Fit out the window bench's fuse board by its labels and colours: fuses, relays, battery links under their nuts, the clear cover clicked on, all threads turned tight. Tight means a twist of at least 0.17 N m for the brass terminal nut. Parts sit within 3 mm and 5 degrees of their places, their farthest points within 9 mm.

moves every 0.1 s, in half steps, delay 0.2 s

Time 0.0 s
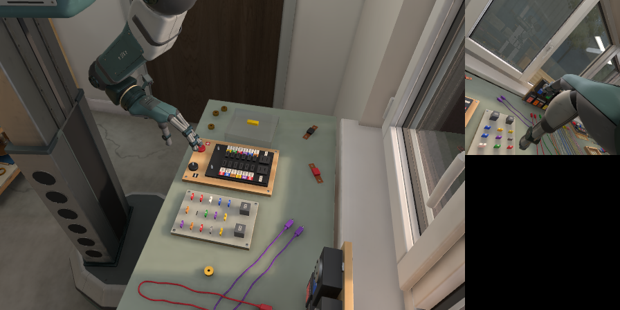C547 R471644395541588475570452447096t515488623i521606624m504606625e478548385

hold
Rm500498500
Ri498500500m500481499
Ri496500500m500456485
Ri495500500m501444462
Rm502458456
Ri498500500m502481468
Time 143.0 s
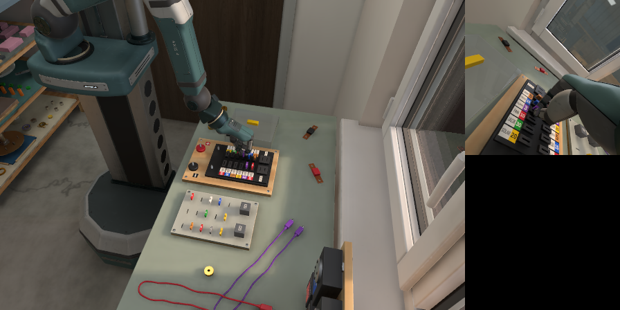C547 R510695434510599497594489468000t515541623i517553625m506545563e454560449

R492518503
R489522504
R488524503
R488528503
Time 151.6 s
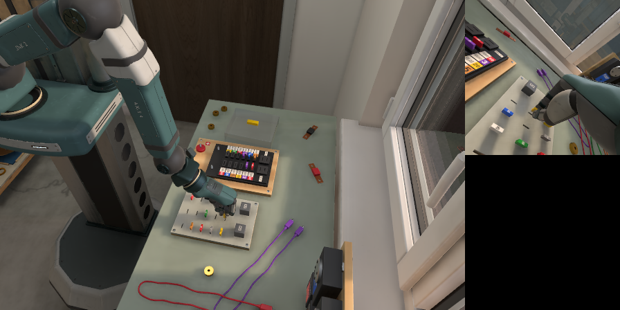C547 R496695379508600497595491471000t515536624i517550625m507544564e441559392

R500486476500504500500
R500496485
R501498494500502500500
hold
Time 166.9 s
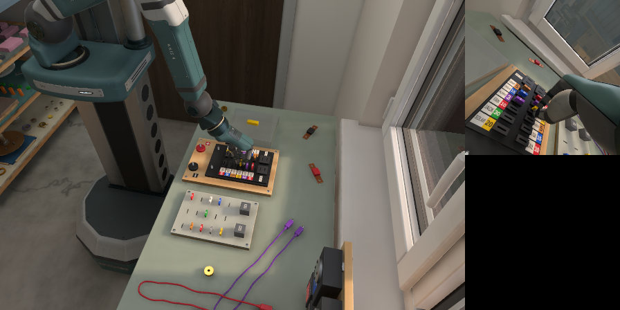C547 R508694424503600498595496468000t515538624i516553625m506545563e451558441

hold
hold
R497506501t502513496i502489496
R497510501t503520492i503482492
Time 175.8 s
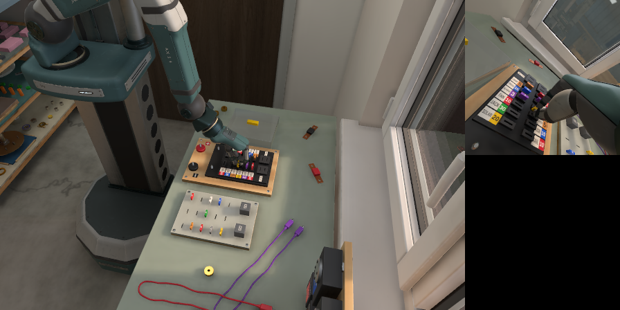C547 R506695425509600496594490468000t515538625i516554626m507543574e452560441

R500486500m500500497
R501482498m500500497
R503482497m500500497
R508486497
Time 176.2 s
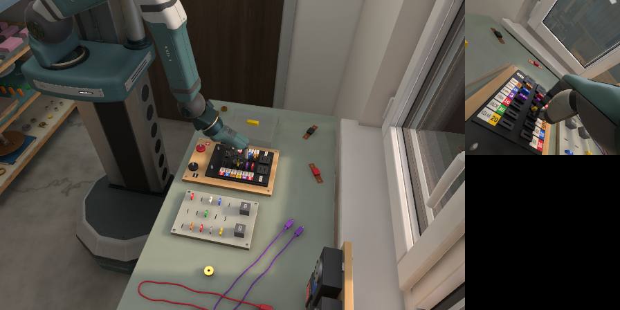C547 R506693425509600496594490468000t515538624i517553626m507543570e451559441

R512492497501500503500m500500497
R510496498
Rm500500497
hold
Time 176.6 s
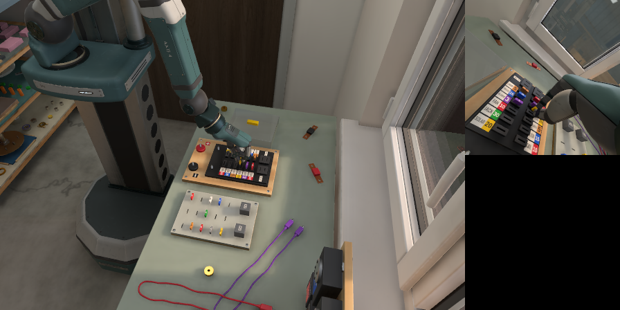C547 R508691424508600496594491468000t515538624i517553626m507543567e450557441

hold
R498504499501502498500t502511497m500501498
R498508499500502496500
R498510499
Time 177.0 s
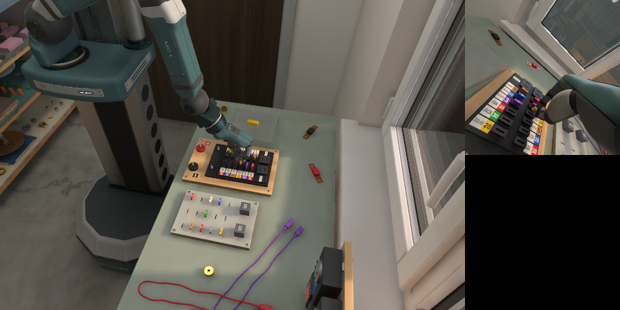C547 R508691424508600496594491467000t515538624i517553626m507543564e450557441

R500508500
R500504500
hold
hold
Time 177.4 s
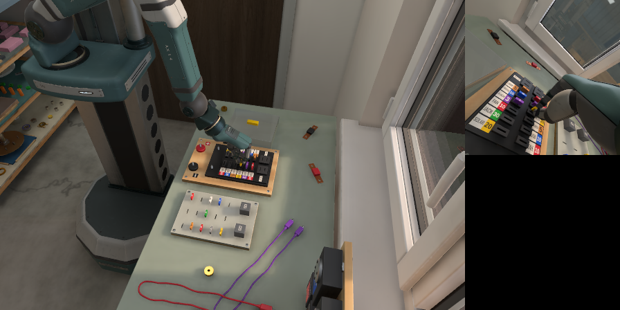C547 R508693424510599496594490467000t515538625i517553626m507544563e451559441

R500502500
R499504502
R497506501
R497506501
hold
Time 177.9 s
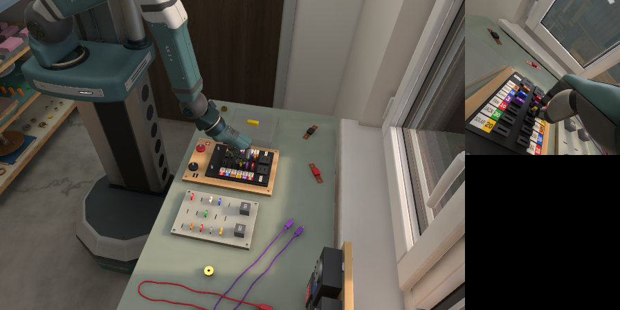C547 R508693424510599496594490467000t515539625i517553626m507544563e451559441

hold
R497508501t503516494i503484494m500500501
R496510500t504522490i504478490
Rm500501500
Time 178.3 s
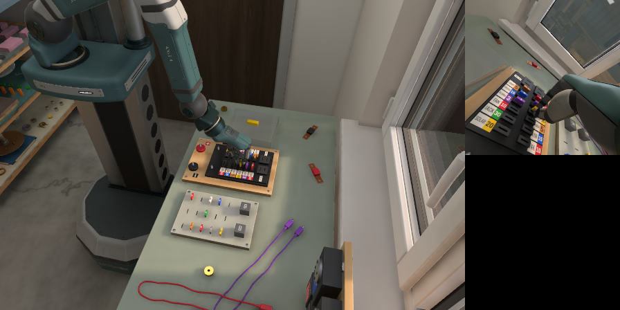C547 R508693424510599496594489467000t515539625i517553626m507544563e451559441

Ri502476489
Rt504521491i504477489
hold
Rt505526488i506472486
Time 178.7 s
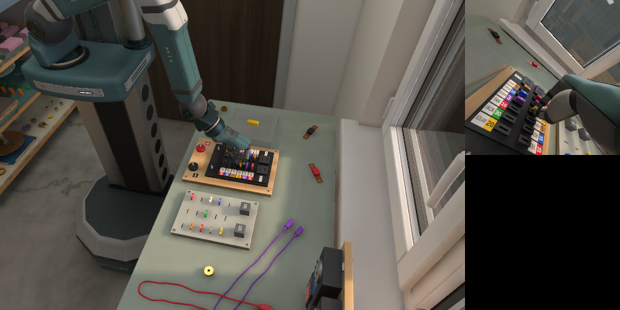C547 R508694424510599496594489467000t515540624i517553626m507545563e451560441

R496510500t507538479i509461476
R495512502t507540476i509459473
R493514501i510459472
R493516501t508539476i510458471
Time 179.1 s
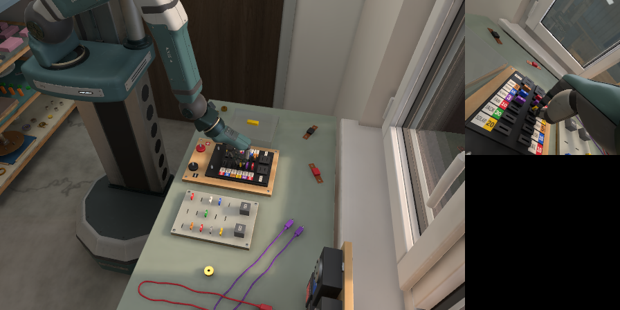C547 R508694424510599496594489467000t515541624i516553626m507545563e452560441

R490520502
R489524504
R488528503
R488526503t508537477
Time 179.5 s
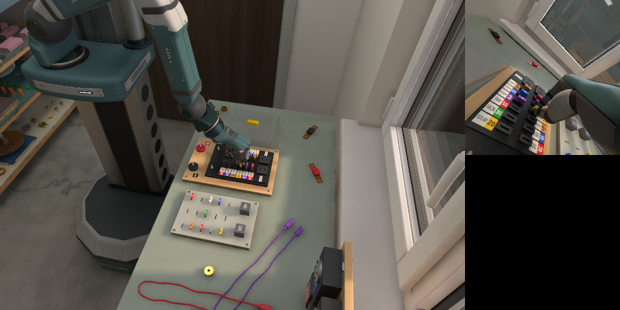C547 R507695425511599496594488467000t514542623i516555626m507545563e452560441

R488524503
Rt508532480
R496512500
R498504499
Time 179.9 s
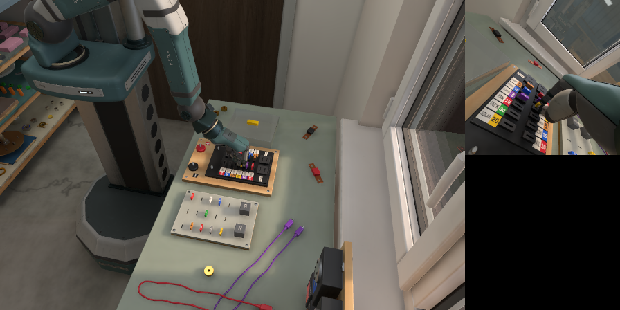C547 R507696425511599495594488467000t513549620i516560627m507545563e453562440

hold
R498506499
hold
hold
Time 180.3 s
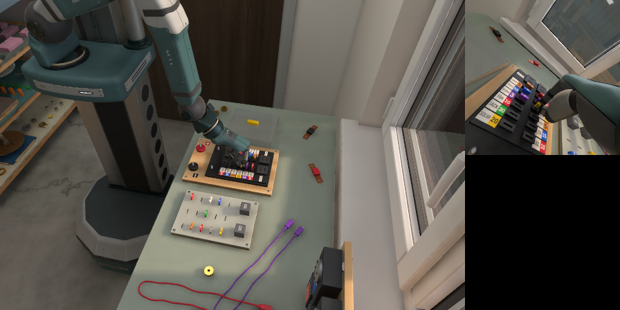C547 R507696425510599496594489467000t513549621i516559627m507545563e452561440

R498504499t507526485i509457476m500500499
Rt505520490i507463482
R501502498t504513494i505470487m500500498
R503502499t503507497i503478492
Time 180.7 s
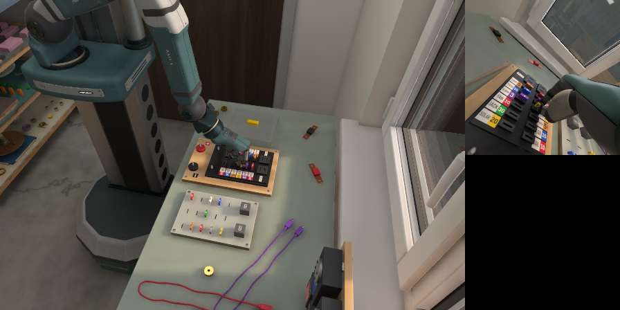C547 R507696425510599496594489467000t513548621i516559627m507545563e452561440

Rt503504499i502483495
R503504499t503503499i502487496m500500501
Rt503503500i502489497
Rt503503499i502491497m500500502
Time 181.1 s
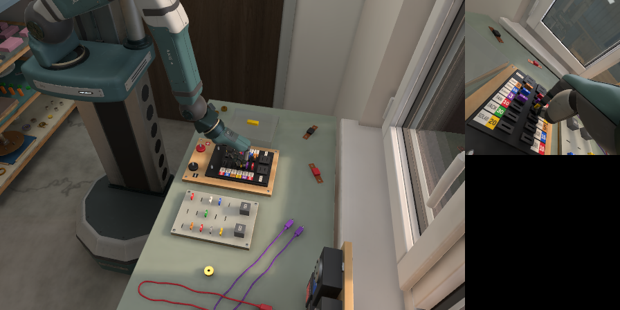C547 R507695424510599496594489467000t513543623i516557627m507545561e452561440

Rt502503500i501492498m500499503
Rt502503499i501493498m500499503
Rt501502500i500495499
R500502500t501501500i501499500m500500499
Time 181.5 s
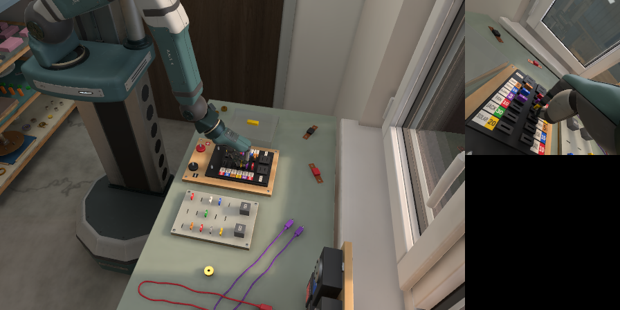C547 R508696424510599496594490467000t513541624i516556627m507545564e452561440

R500502500t500500499i500502500m500501498
Rt500499499i500504500
Rt500497500i499505500
Rt500498500i499505500
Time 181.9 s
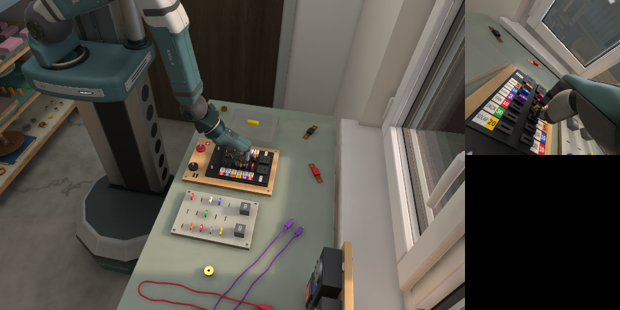C547 R508696424510599496594490467000t513539624i516556627m507545563e452561440

R500500500t500498500i499506500
Ri500507499
Rt501497500i500508498
Ri500509497
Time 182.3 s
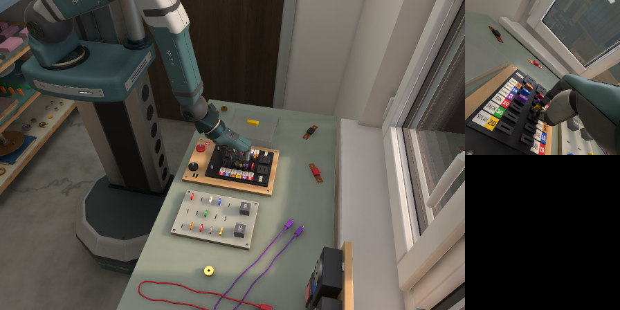C547 R508696424509599496594490467000t513538623i516556627m507545563e452561440

Ri499510499
Rt502496501i499506501m500498511
Rt503512496i501491498m500498510
Rt504524490i503479492m500499504
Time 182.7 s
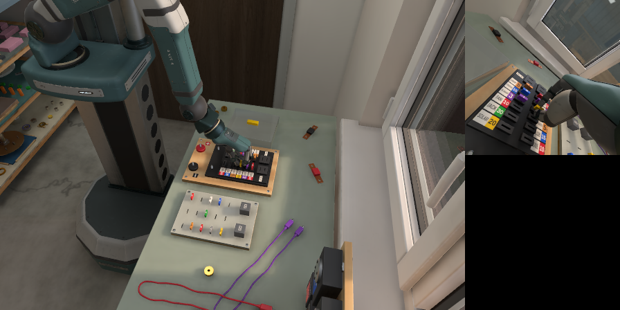C547 R507696424509599496594490467000t514538623i517559622m507545563e452561440

Rt505534482i506470484m500500497
Rt503526486i503476487m500500497
Rt503519492i501482492m500500497
Rt503515494i502485494m500500497
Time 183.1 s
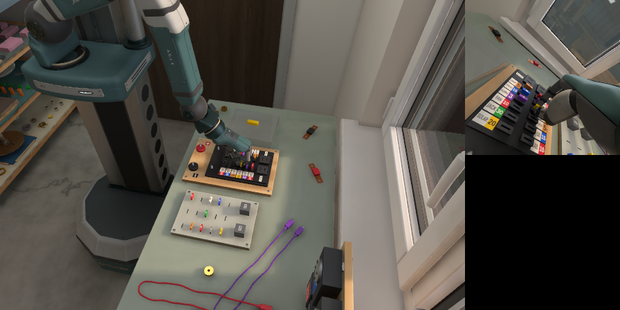C547 R508696424509599496594490467000t515542622i518555623m507543569e452561440

Rt503512495i502489496
Rt502507497i501493497m500500497
Rt501503499i499498499m500500497
Rt501501500i499500500m500501498
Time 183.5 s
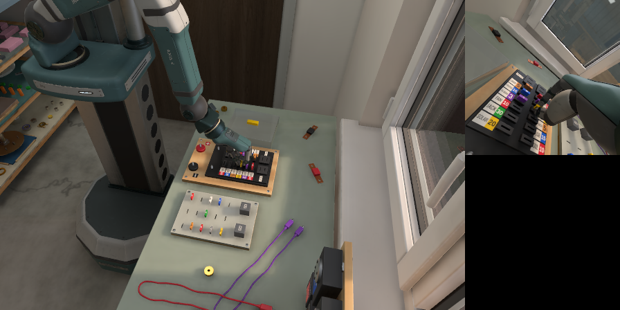C547 R508696424510599496594490467000t515541622i517555623m507543566e452561441

Rt501501500i500501500
Rt501504499i500499500m500501499
hold
Rt502506498i501496499
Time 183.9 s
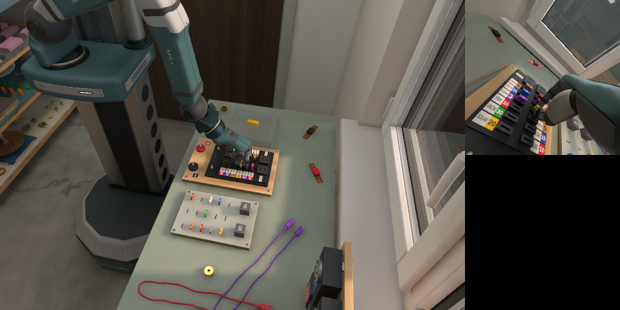C547 R508696424510599496594490467000t515539623i516556623m507544564e452561441

hold
R503498499t501504499i500497499
R503496499i500498500
R503490499t501503500i500499500
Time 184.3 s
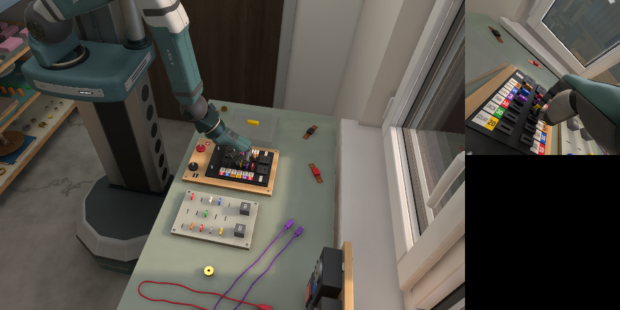C547 R508696424510599496594490467000t515540623i517556623m507545563e452561440

R500484500t501503500
R500484500t501501500i500501500m500500501
R500484500m500500502
R500480500t500499500m499500504
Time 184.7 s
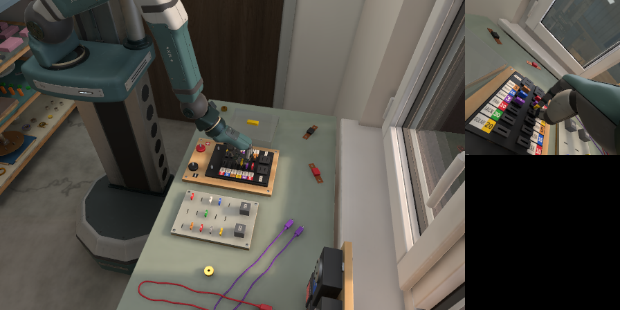C547 R508693424510599496594490467000t516540624i516557624m507545563e451560441

R497480501i499500500m499499504
Ri499501501m500499504
Rt500497500m500500503
Rm500500503
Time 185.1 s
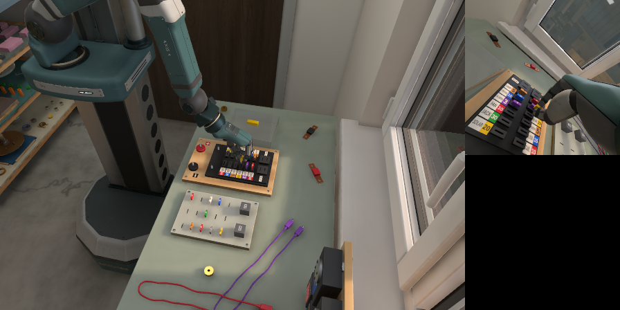C547 R508689424510599496594490467000t516538624i516558624m506544567e450556441

R500500500t500495501i500501501m500500505
Ri500501500m500500505
Ri500501500m500500503
Rm500500502
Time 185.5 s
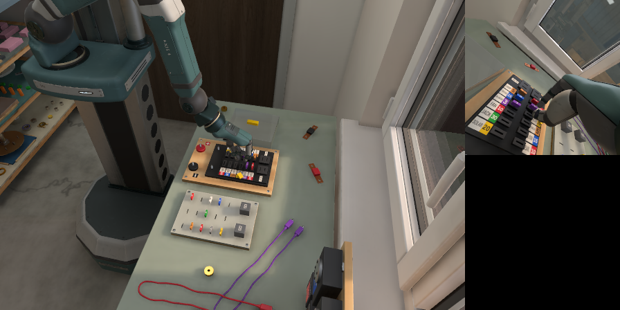C547 R508689424510599496594490467002t516535624i516560626m506543572e449556442

hold
Ri500502500
Rt499492501i499511502
Rt499477502i498526502
Rt499463500i499538499
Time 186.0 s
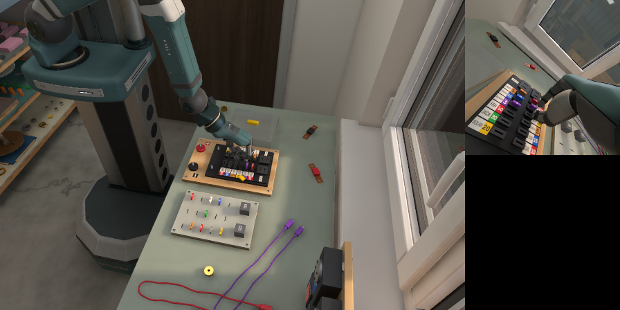C547 R508689424510599496594490467004t515533625i516561625m506543574e449556442

Rt500463497i500534496
Rt501474496i501521496
hold
hold
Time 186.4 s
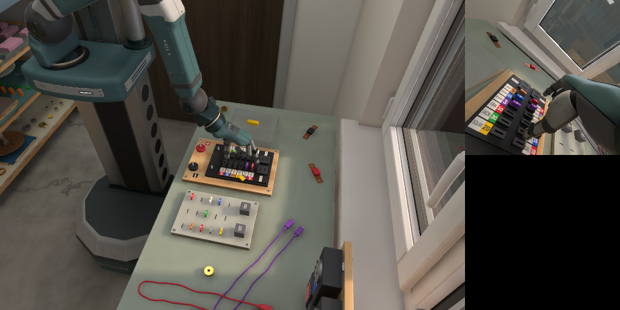C547 R508689424510599496594490467066t515492624i515603624m506543574e449556442

Rt500499500
hold
hold
hold
hold
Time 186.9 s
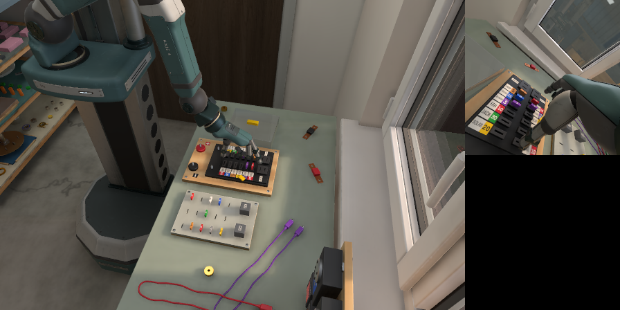C547 R508689424510599496594490467072t515487623i515606624m506543574e449556442

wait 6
R499500508507506499500t500509501i500485502
R499498517514512497500t500511501i500482499
R499498528519518495500t500513501i500485497
R498498534523522493500t500510497i500488485
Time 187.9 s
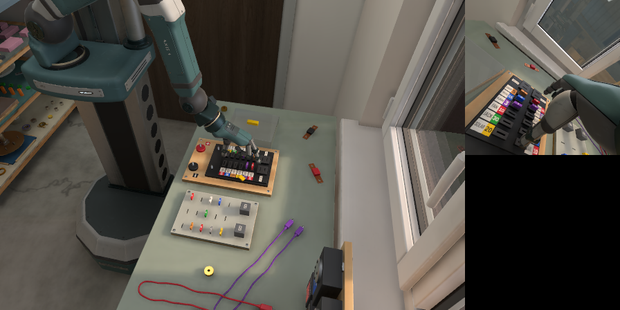C547 R508689425510599499593490464063t515493624i515597625m506543574e449556442

R497498536525524489500t500511491i501489484
R498498539525524489500t500513483i501490488
R498500540525522487500t500510485i501490495
R498500539525522487500t501511490i501497499
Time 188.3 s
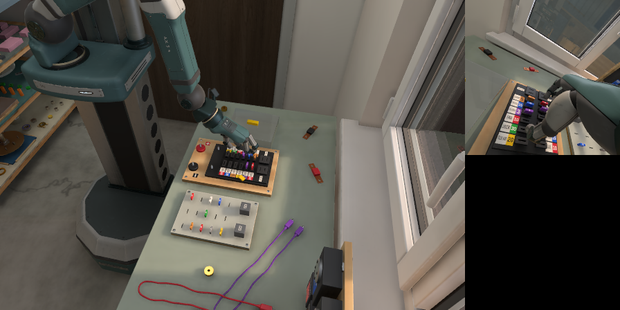C547 R508689433517597514585492448037t516508619i516578610m506543574e450556444

R498498540526522485500t501510496i501495499
R499498543525520483500t500506499i501493498m500500499
R499498543525518483500t500501500i500497500m499500500
R498500545526516481500t500501500
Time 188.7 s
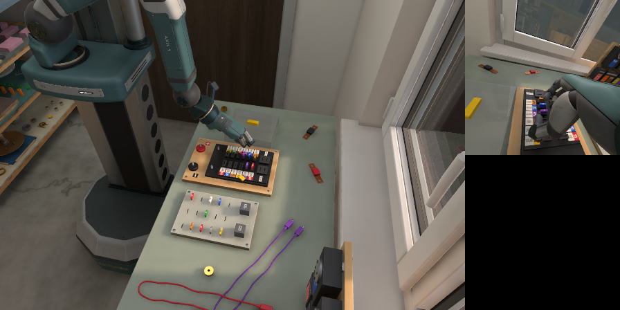C547 R508688442531591528574495433021t517522607i517571607m506543574e452556448

R500500546525516478500
R498498545525512478500t500503499i500497499
R498498539521510483500t501501500i500501500m501500500
R499500528515506487500i500501500
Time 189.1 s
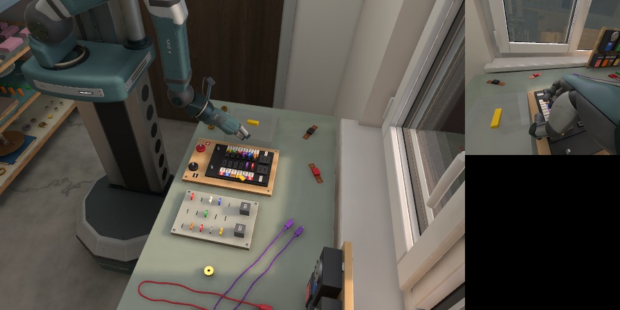C547 R509688452548579539565498424018t516523607i517569607m506543574e455560452

R499500517508502492500
hold
hold
R500500500
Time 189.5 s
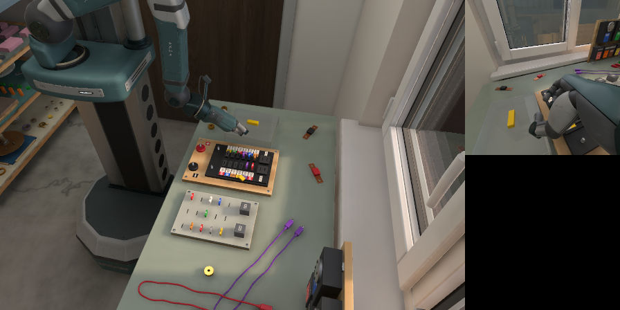C547 R509687457555571544562500422017t517524607i517570607m507543574e457564455

B501500500
B507500500
B520500500
B534500501
B546500501
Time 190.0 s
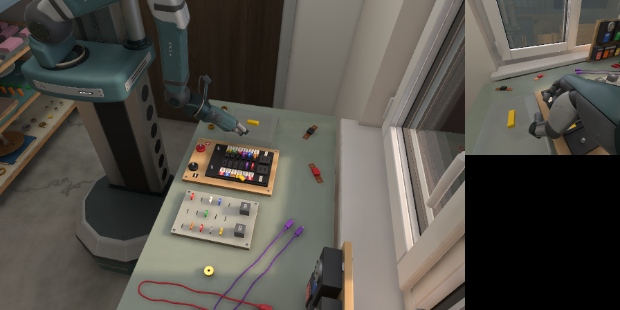C547 R509687456555571544562500422017t517524607i517570607m507543574e457564454

B555500501
B560500501
B562500501
B560500501
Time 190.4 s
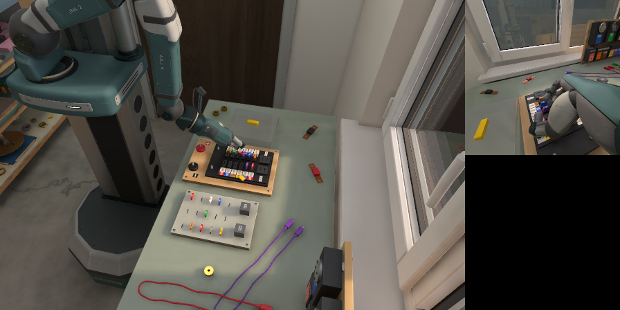C547 R505687439555571544563500422017t517524607i517570607m507543574e453564436

B554500501
B544500501
B532500501
B518500501
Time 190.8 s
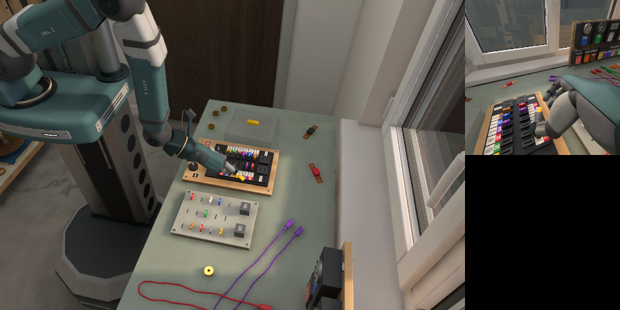C547 R499687414555571544563500422017t517524607i517570607m507543574e448564412

hold
hold
hold
hold
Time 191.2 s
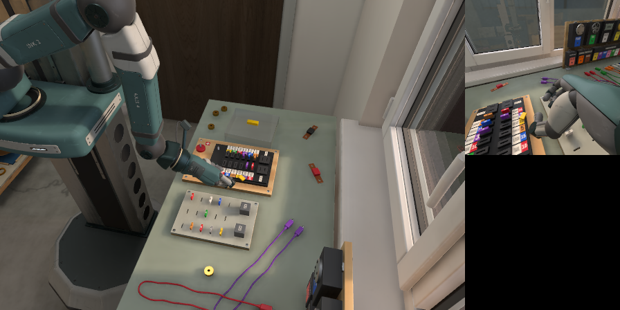C547 R497687405555571545563500422017t517524607i517570607m507543574e446564403

hold
hold
R501508498
R503518497
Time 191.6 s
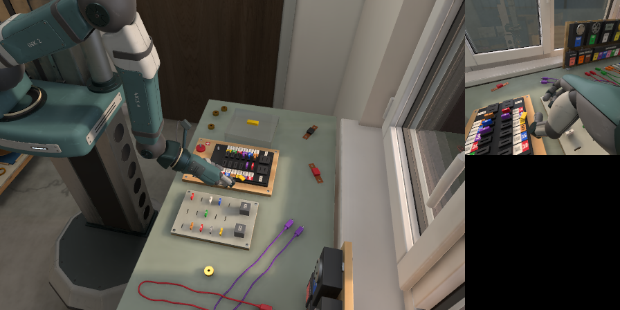C547 R497687405555571544563500422017t517524607i517570607m507543574e446564403

R503522497
R503520499
R501512498
hold
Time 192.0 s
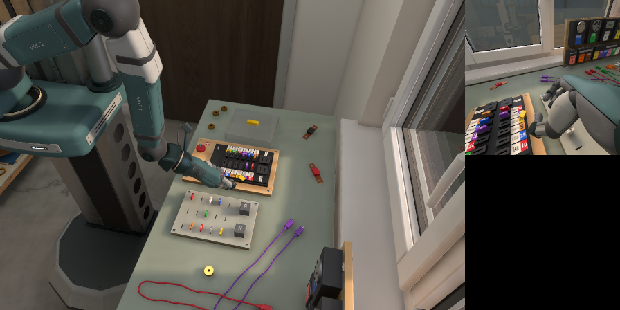C547 R498690405555571544563500422017t517524607i517570607m507543574e447567403

hold
hold
R510504507501498498500
R520512515501496498500
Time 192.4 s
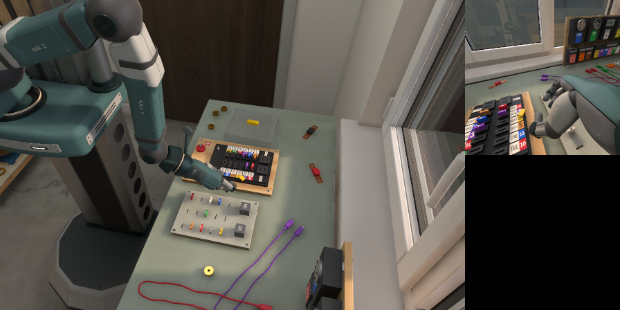C547 R498692405555571544563500422017t517524607i517570607m507543574e448569403

R526516520499494497500
R529518524499494497500
R530518526500494496500
R528520525500494496500
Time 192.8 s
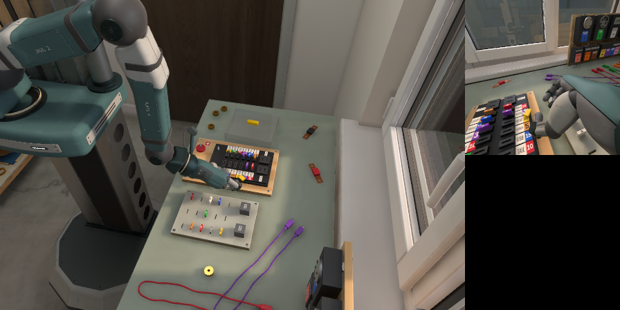C547 R503694408555570546565499424017t517524607i517570607m507543574e450572404

R525520522
R520522515499496497500
R511520509
R503516503
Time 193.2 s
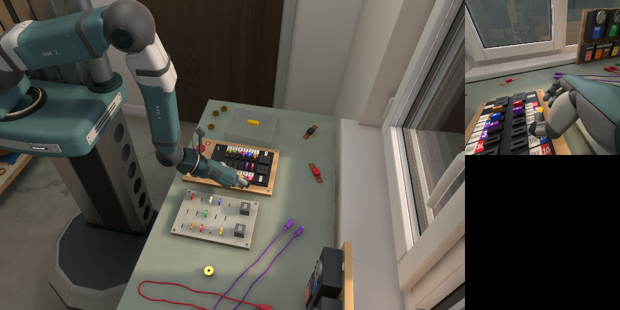C547 R509699413554569548568497427017t517524607i517570607m507543574e452577408

R500508500
hold
Rt499500500
hold
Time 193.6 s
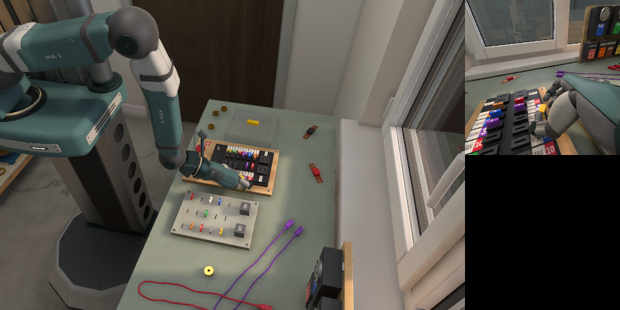C547 R509702414555569548569496427017t518524606i517570607m507543574e453581408

Rt499505500i500496501
R500502500
R500504500i501495500
Ri501494500
R500502500500500500500t499502500i501495500
Rt499502500i500495500
Rt499503500i500495500
